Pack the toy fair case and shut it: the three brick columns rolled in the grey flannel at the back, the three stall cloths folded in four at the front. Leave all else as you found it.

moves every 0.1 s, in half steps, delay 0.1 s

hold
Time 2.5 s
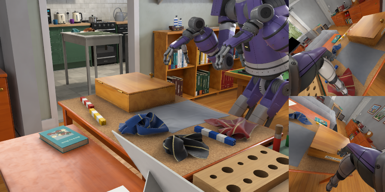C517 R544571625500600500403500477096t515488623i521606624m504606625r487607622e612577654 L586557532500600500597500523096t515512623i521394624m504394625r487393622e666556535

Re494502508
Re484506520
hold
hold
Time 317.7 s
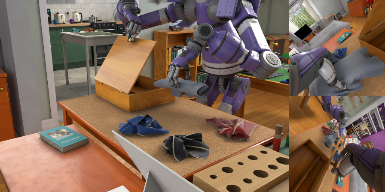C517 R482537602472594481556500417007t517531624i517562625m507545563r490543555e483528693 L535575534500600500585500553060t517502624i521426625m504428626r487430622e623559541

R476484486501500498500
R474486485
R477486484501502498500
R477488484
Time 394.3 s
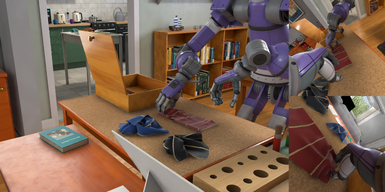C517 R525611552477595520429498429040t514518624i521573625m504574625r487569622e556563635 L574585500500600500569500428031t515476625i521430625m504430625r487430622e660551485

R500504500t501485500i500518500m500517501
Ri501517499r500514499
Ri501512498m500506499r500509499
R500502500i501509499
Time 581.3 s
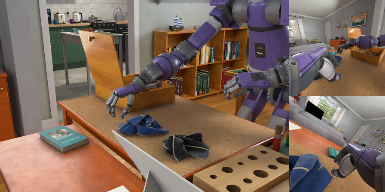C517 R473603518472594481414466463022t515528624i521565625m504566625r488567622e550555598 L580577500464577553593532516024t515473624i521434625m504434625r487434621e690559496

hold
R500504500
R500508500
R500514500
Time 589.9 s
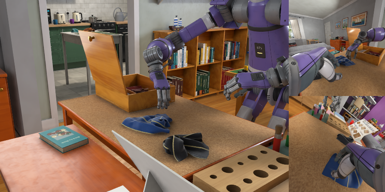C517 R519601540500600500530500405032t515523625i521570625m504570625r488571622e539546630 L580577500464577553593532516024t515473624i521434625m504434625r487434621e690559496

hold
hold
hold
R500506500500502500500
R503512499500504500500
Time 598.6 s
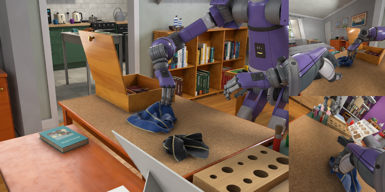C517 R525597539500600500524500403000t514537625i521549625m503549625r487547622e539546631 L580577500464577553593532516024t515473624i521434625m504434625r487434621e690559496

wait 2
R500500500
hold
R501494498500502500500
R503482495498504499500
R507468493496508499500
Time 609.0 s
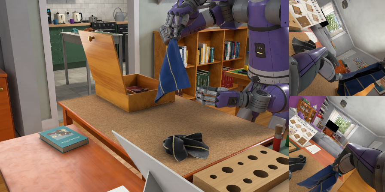C517 R529528535476594476432466435000t515538625i521549625m503548625r487547622e532534619 L554577514419486557558500582026t515474624i521432625m504433625r487432621e672582541

hold
hold
hold
hold
L495500504e502500494
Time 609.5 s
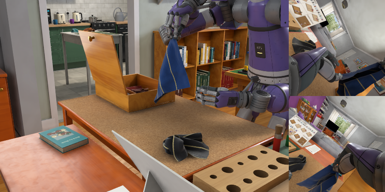C517 R529528535476594476432466435000t515538625i521549625m503548625r487547622e532534619 L554577514419486557558500582026t515474624i521432625m504433625r487432621e672582541

L491498506e501500488
L486498510e497500486
L482496512e495500487
L480496515e492500487
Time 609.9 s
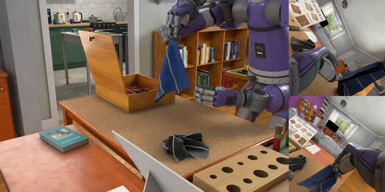C517 R529528535476594476432466435000t515538625i521549625m503548625r487547622e532534619 L551576516419486557558499582026t515474624i521432625m504433625r487432621e672582538

L480496515e492500487
L480498515e492500487
L480498515e491500489
L479496513e488502492
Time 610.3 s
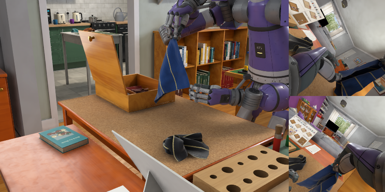C517 R529528535476594476432466435000t515538625i521549625m503548625r487547622e532534619 L547575519419486557558500582026t515474624i521432625m504433625r487432621e669582536

L481498514e486502495
L480498515
L480496515
L483496510
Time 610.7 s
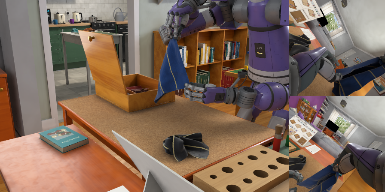C517 R529528535476594476432466435000t515538625i521549625m503548625r487547622e532534619 L543575522419486557558500582026t515474624i521432625m504433625r487432621e667583535

L488498507
hold
L499500502
hold
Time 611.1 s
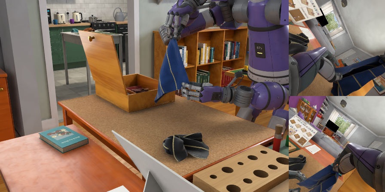C517 R529528535476594476432466435000t515538625i521549625m503548625r487547622e532534619 L542574523419486557558500582026t515474624i521432625m504433625r487432621e665583535

hold
Lt500495500i500504500m500505500r500504500
hold
Lt500495500i500504500r500504500
Lt500496500i500505500m500505500r500504500
Lt500496500m500505500r500504500
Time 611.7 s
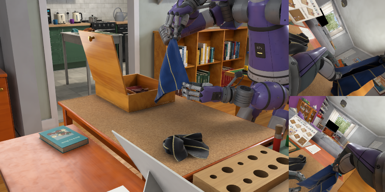C517 R529528535476594476432466435000t515538625i521549625m503548625r487547622e532534619 L542575523419486557558500582017t515469624i521436625m504438625r487436621e665583535

Lt500496500i500505500m500505500r500504500
Lt500496500i500505500m500505500r500504500
Lt500496500i500505500m500505500r500504500
Lt500496500i500505500m500505500r500504500
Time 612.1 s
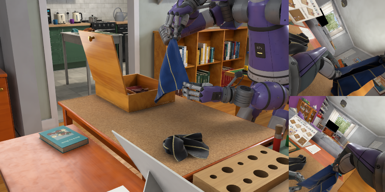C517 R529528535476594476432466435000t515538625i521549625m503548625r487547622e532534619 L542575523419486557558500582006t515464624i521442625m504444625r487441621e665583535

Lt499496500i500505500m500505500r500504500
Lt499496500i500505500m500505500r500505500
Lt500495500i500506500m500505500r500505500
Lt500494500i500506499m500505500r500505500
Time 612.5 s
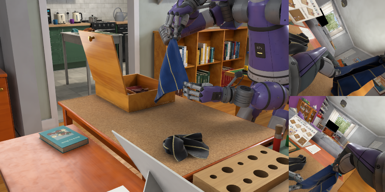C517 R529528535476594476432466435000t515538625i521549625m503548625r487547622e532534619 L542575523419486557558500582000t515461625i521447626m504450626r487447621e665583535

Lt500493499i500506498r500505500
Lt501491497i499506498m500503498r500504500
Lt502479492i498512495m501507496
Lt504470486i497518492m501510494
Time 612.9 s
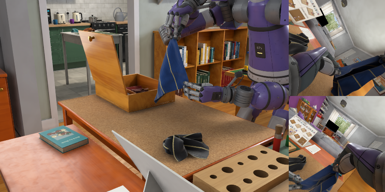C517 R529528535476594476432466435000t515538625i521549625m503548625r487547622e532534619 L542575523419486557558500582000t514461626i522449626m504451626r487452622e665583535

Lt504467484i497519491
Lt504468485m501510494
hold
hold
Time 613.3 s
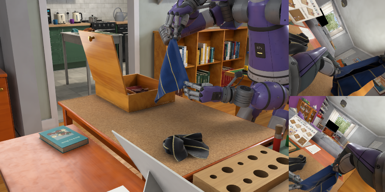C517 R529528535476594476432466435000t515538625i521549625m503548625r487547622e532534619 L542574523419486557558500582000t515458625i523450626m502452625r487453621e665583535

hold
hold
hold
hold
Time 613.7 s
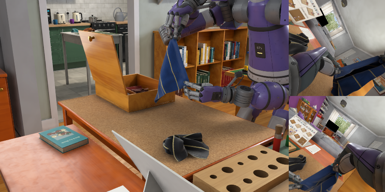C517 R529528535476594476432466435000t515538625i521549625m503548625r487547622e532534619 L542575523419486557558500582000t515458625i523450626m502453625r487453621e665583535

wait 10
Le495502518
Le491502530
L500498500497502498500
R501502503500496500500 L502496497497504493500
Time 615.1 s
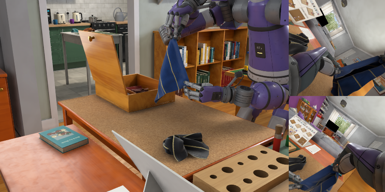C517 R529528535476594476432466435000t515538625i521549625m503548625r487547622e532534619 L542574523419487558558500581000t515458625i523450626m502453625r487453621e665583538

R499504504503490499500 L506494492495508489500t504471486e521488415
R499506504503486499500 L508488488493514486500e518484416
R500506507501484498500 L508486488492516483500e509486443
R500506507501482498500 L507486486492516480500m503508496
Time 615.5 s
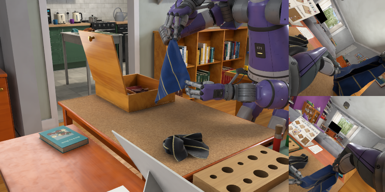C517 R530529535478594475438467429000t514538625i521549625m503548625r487547622e532535623 L543573521424497565565498576000t515457625i523450626m502453625r487453621e668580523

R499508509501482498500 L507488486491518477500
R499508509501482498500 L508488484491518477500
R499508509501482498500 L510488485492518480500
R500506507501482498500 L510484485492518480500
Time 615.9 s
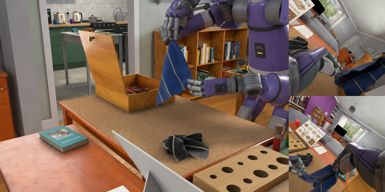C517 R530531537482595474448468421000t514538625i521549625m503548625r487547622e533535629 L545571519433512573573491568000t515457625i524450626m506451626r487453621e667578516

R500508507501482498500 L510486485490516479500
R500508507503480499500 L509486487489514480500
R502510508503480499500 L510484490487514487500
R505512511504478498500 L510480492484512492500
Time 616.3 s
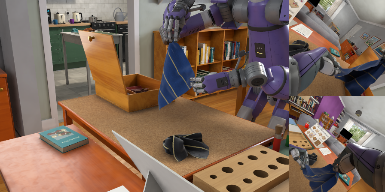C517 R530532539487595473459470414000t514538624i521549625m503548625r487547622e534535634 L548568516444526578578486561000t515457625i524450626m506451626r487453621e665574506

R505514511506476499500 L513480495480510494500
R507514512506472499500 L516480494478508497500
R508516510507472497500 L516480494478506500500
R508516510508472498500 L515478496477506501500
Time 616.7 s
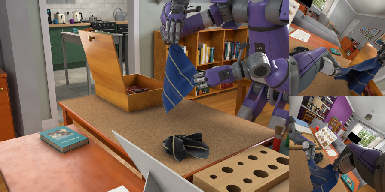C517 R531536541493597475476474407000t514538624i521549625m503548625r487547622e535535639 L551565515449539577581493558000t515457625i524450626m506451626r487453621e666570500

R508516510508472498500 L515478496477506501500
R508516510508472498500 L515478496478506500500
R508516510507472497500 L515480496478506500500
R508516510508472498500 L515480496478506500500
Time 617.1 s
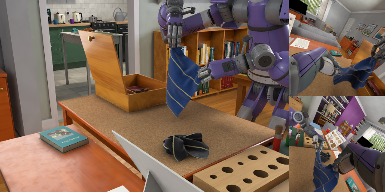C517 R533539543498598480495479402000t514538624i521549625m503548625r487547622e535535641 L554561514452551572584502555000t515458625i523450626m507451626r487453621e667567496

R510518510508474498500 L516480498478508500500
R513516509507474500500 L516480501480508501500
R515518510509472501500 L519482503480508501500
R515516510508472503500 L520484506481508499500
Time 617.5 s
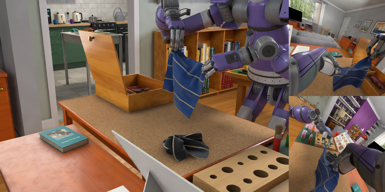C517 R536543546502599485514485402000t514538624i521549625m503548625r487547622e535535640 L558557513455561566586510549000t515458625i523450626m507451626r487453621e669563492

R515516510509472504500 L519484508481510499500
R515516510511474502500 L519486508481510499500
R517516511511474502500 L519484508483510500500
R517516511508474503500 L519484508481510499500
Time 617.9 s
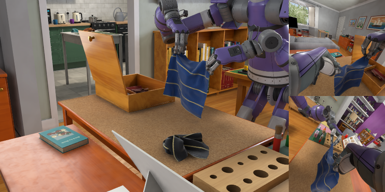C517 R539546548502600492533492406000t514538624i521549625m503548625r487547622e534535638 L562554515460570560589516542000t515458625i523450626m507451626r487453621e670560488

R517516511508472503500 L519484508481510499500
R517516511511472502500 L519486508482510498500
R515514510509476501500 L517488507484508499500
R512512508506480502500 L515488506487508501500
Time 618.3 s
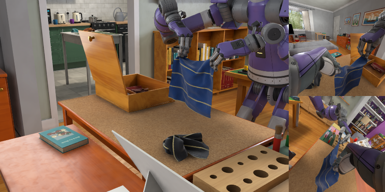C517 R542549551501600499551498414000t514538624i521548625m503548625r487547622e534535636 L566552516464577553592520534000t515458625i523450626m507451626r487453621e671556485

R508508506503486502500 L509492504492506502500
hold
L502500501498500499500
hold
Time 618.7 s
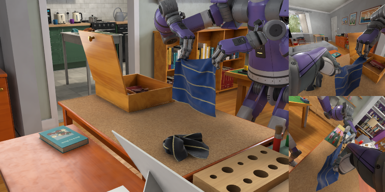C517 R543550551500600500556500417000t514538624i521548625m503548625r487547622e534535635 L567551517465579550593522531000t515458625i523450626m507451626r487453621e671555484

hold
hold
hold
hold
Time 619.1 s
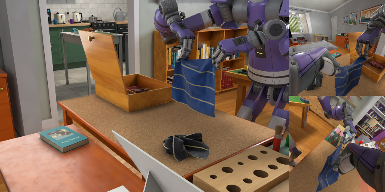C517 R544550551500600500556500417000t514538624i521548625m503548625r487547622e534535635 L567551517465579550593521531000t515458625i523450626m507451626r487453621e671555484

hold
hold
hold
hold
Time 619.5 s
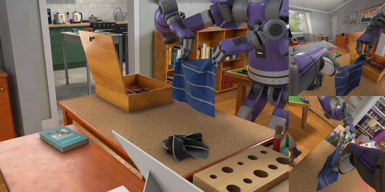C517 R543550551500600500556500417000t514538624i521548625m503548625r487547622e534535635 L567551517465579550593521531000t515458625i523450626m507451626r487453621e671555484

hold
hold
hold
hold
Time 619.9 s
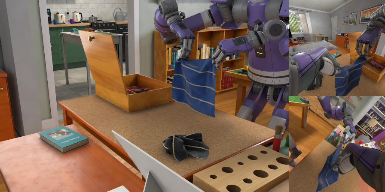C517 R543550551500600500556500417000t514538624i521548625m503548625r487547622e534535635 L567551517465579550593521531000t515458625i523450626m507451626r487453621e671555484

hold
hold
hold
hold
hold
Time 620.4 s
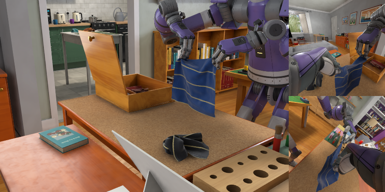C517 R543550551500600500556500417000t514538624i521548625m503548625r487547622e534535635 L567551517465579550593521531000t515458625i523450626m507451626r487453621e671555484

hold
R503508502 L503506499
R507518504 L506514502
R509528508e505506518 L512526503502502501500
R510534510 L514532505
R505536506 L509536501500502500500
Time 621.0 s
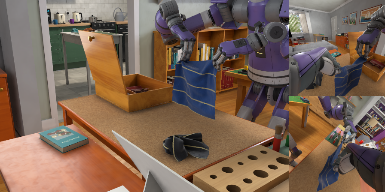C517 R545554553500600500556500417000t514538624i521548625m503548625r487547622e535537638 L569555517465579551593522530000t515458625i523450626m507451626r487453621e676556485

R498532499 L499532497498502499500
R487532494 L490532490495502497500
R482530488 L482530488494502498500
R477530484 L476528486493504500500
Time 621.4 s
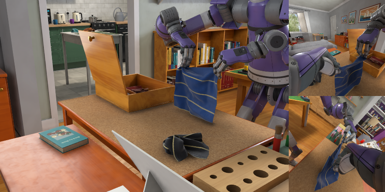C517 R544561552500600500556500417000t514538624i521548625m503548625r487547622e536539638 L568561516467580550594521528000t515458625i523450626m507451626r487453621e676557487

R475526483 L474524485491504499500
R474526482 L472524484490502500500
R472524481 L474524482490500500500
R472524481 L472524481490500500500
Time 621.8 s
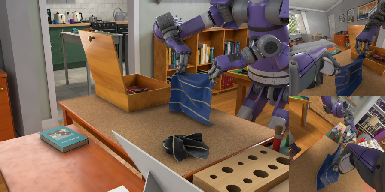C517 R539567549500600500556500417000t514538624i521548625m503548625r487547622e536541635 L563567513468583546594523525000t515458625i523450626m507451626r487453621e671558487

R472522481 L472522481487500501500
R472522481 L471522483489500502500
R472522481 L472522484489498502500
R472522481 L471520483490500500500
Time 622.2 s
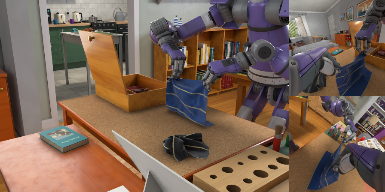C517 R533572545500600500556500417000t514538624i521548625m503548625r487547622e536542630 L557572509467586539594525523000t515458625i523450626m507451626r487453621e666560488

R472522481 L472520481490500500500
R470522480 L472522481490500500500
R470522480 L472522481490500500500
R470520480 L471520483490502500500
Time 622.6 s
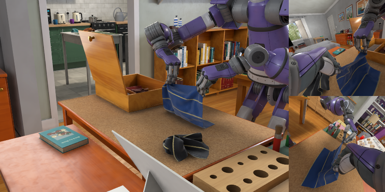C517 R527576541500600500556500417000t514538624i521548625m503548625r487547622e536543625 L551576505467589533594527522000t515458625i523450626m507451626r487453621e661561488

R472520481 L471520483492502502500
R472522481 L471520483493502500500
R472522481 L472520481493500500500
R470520480 L470520480491500499500
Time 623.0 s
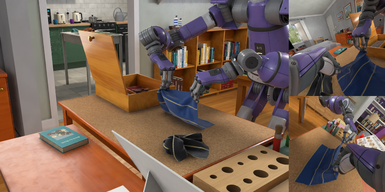C517 R521581537500600500556500417000t514538624i521548625m503548625r487547622e536543619 L545580501468590529594528519000t515458625i523450626m507451626r487453621e656561488

R472518481 L472520481491502499500
R477516484 L476516486493502500500
R483512489 L485512490
R491506496 L492506494497500501500
